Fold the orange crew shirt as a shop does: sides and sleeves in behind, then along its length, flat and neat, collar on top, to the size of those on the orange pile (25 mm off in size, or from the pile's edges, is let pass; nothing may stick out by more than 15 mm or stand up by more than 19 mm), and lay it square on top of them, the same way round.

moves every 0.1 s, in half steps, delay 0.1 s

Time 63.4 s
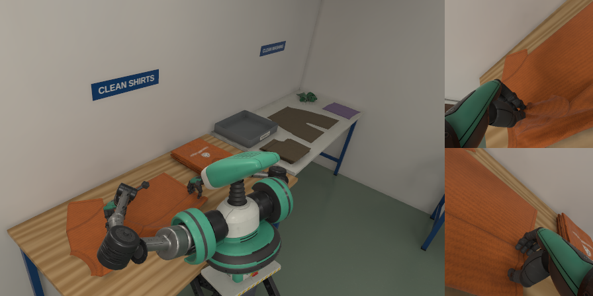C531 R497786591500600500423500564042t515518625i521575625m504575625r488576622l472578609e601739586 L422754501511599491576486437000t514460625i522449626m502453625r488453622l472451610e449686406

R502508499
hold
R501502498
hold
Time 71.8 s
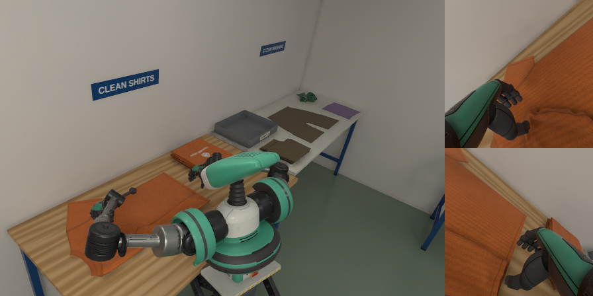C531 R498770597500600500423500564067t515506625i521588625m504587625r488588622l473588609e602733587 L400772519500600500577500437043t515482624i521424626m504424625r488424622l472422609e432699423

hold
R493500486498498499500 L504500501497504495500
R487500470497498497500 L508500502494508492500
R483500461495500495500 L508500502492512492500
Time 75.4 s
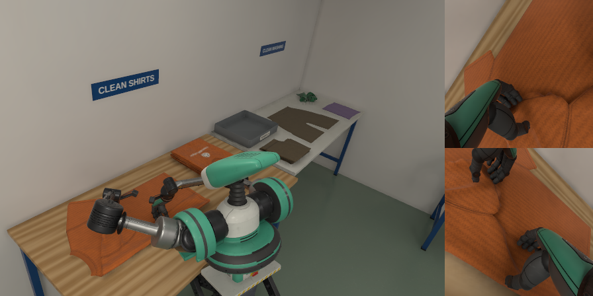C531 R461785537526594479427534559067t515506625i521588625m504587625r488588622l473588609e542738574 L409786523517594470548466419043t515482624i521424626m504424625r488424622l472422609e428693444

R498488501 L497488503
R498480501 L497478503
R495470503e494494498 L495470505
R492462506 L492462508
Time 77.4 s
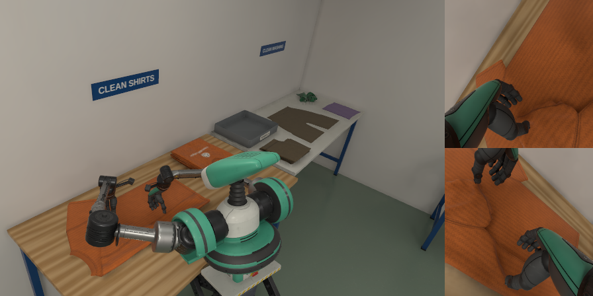C531 R456772541526594479427534560067t515506625i521588625m504587625r488588622l473588609e538732573 L403773527517594470548466419043t515482624i521424626m504424625r488424622l472422609e425705441

Re499504498 Le495538495
L502496501
L502500499e499516496
Le500506500
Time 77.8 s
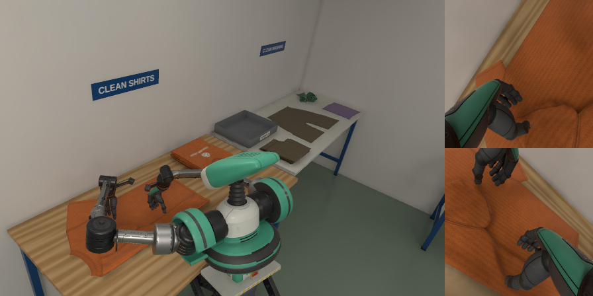C531 R456772541526594479427534560067t515506625i521588625m504587625r488588622l473588609e538733573 L403773527517594470548466419043t515482624i521424626m504424625r488424622l472422609e424711440

hold
hold
hold
hold
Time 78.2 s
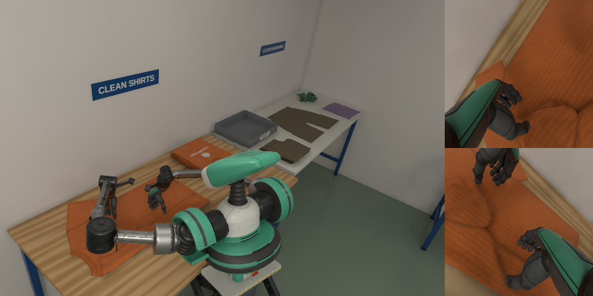C531 R456772541526594479427534560067t515506625i521588625m504587625r488588622l473588609e538732572 L403773527517594470548466419043t515482624i521424626m504424625r488424622l472422609e424712440

L496498499
L491494496501498502500
L484488490501496504500
L475482483500494506500
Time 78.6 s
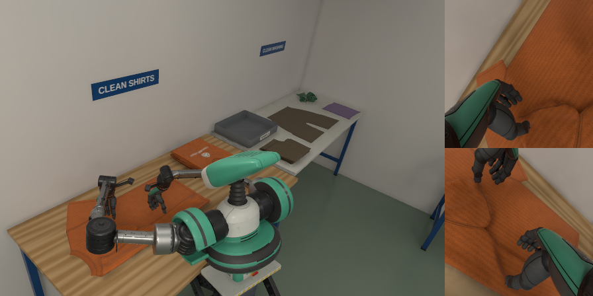C531 R456772541526594479427534560067t515506625i521588625m504587625r488588622l473588609e538732572 L402773527517594471549466419043t515482624i521424626m504424625r488424622l472422609e424712440

L466478479502494509500
L459474475501492511500e504486478
L452470469503490511500e505484474
Re499502502 L447464464503488511500e509484471
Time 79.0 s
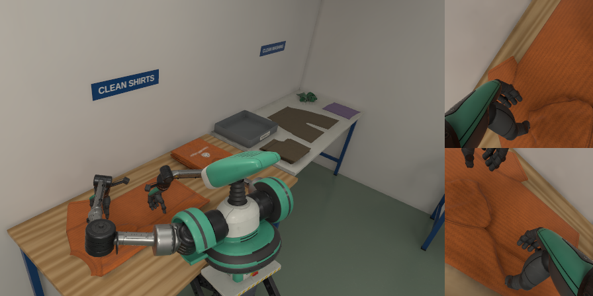C531 R456772541526594479427534560067t515506625i521588625m504587625r488588622l473588609e538732573 L395768522512595472555470422043t515482624i521424626m504424625r488424622l472422609e424711436

L445462457503488513500e510488468
L442460452503486513500e513488466
L442460446505486514500e514492460
L441462441507484514500e515498458
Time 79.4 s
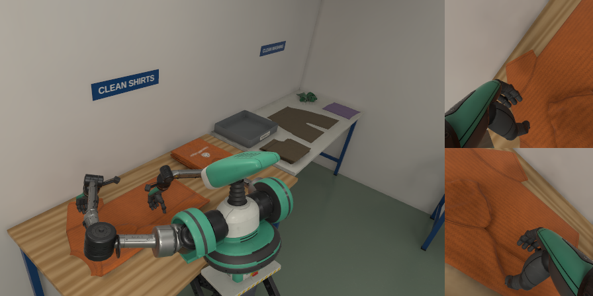C531 R456772541526594479427534560067t515506625i521588625m504587625r488588622l473588609e538732573 L384761513507597476564477427043t515482624i521424626m504424625r488424622l472422609e426708430

L443464440507484512500e515506458
L446466438507484512500e514512462
L450472439508484510500e516516463
L455476443508484508500e512522468
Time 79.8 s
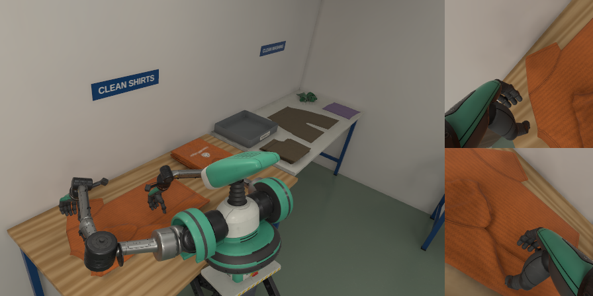C531 R456772541526594479427534560067t515506625i521588625m504587625r488588622l473588609e538733573 L373754501501598482573487433043t515482624i521424626m504424625r488424622l472422609e430709421

L460482448509486506500e514528471
L465490454511486505500e510532476
L470494463511488505500
L475500475512492503500e506536483
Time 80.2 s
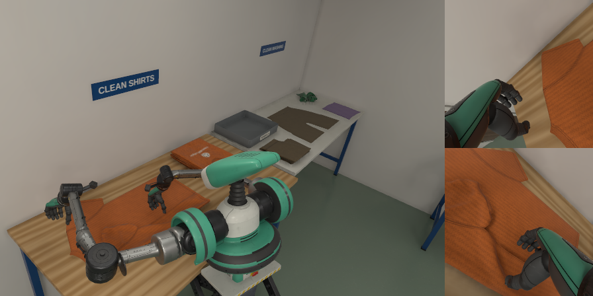C531 R456772541526594479427534560067t515506625i521588625m504587625r488588622l473588609e538732573 L365752492499599489580495440043t515482624i521424626m504424625r488424622l472422609e432715415

L481508487510494503500e506532491
L488524497506496500500e503524495
L498536508503500497500e502506499
L507546520502504494500e497482505
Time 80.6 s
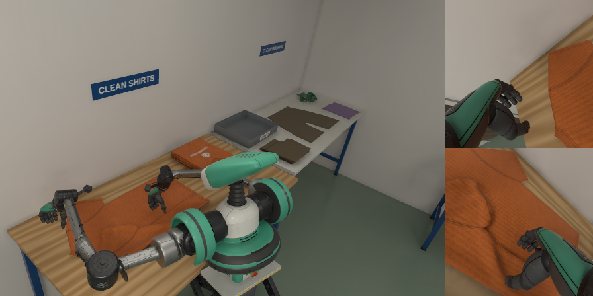C531 R456772541526594479427534560067t515506625i521588625m504587625r488588622l473588609e538733573 L361755490498600495582499443043t515482624i521424626m504424625r488424622l472422609e433721413

Re502494499 L516542535502506494500e489588536
L520534551499508496500e486618552
L532534585499516498500e478632575
L544528633498526499500e468604599
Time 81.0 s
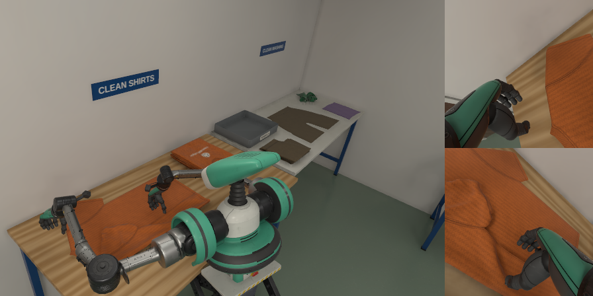C531 R456772541526594479427534560067t515506625i521588625m504587625r488588622l473588609e538732573 L362762489502600496582496444043t515482624i521424626m504424625r488424622l472422609e434724412

L552516658495532503500e466576609
R501500504498500499500 L552494652496530507500e469546604
R501498502 L544482619496524509500e479520579
L534482577498518508500e486504552
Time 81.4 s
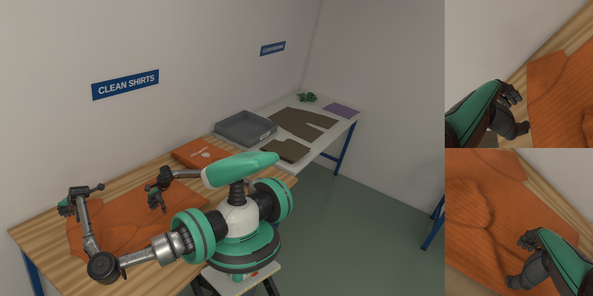C531 R456772542527594478427534559067t515506625i521588625m504587625r488588622l473588609e538733573 L370764516499600493571496430043t515482624i521424626m504424625r488424622l472422609e429739429

L529482563498516508500e490500545
L526480558497514510500e491496541
L523478556497512510500e492494537
L521480547498510508500e493494533
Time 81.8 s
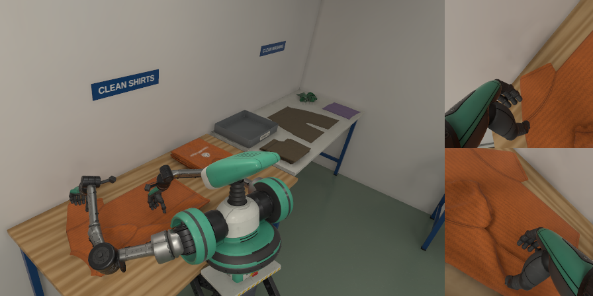C531 R456772541527594478427534559067t515506625i521588625m504587625r488588622l473588609e538732573 L376760529492599491563498423043t515482624i521424626m504424625r488424622l472422609e426739439

L519482538498508506500e495494528
L513484528498506506500e497492520
L510488519499504504500
L508492510
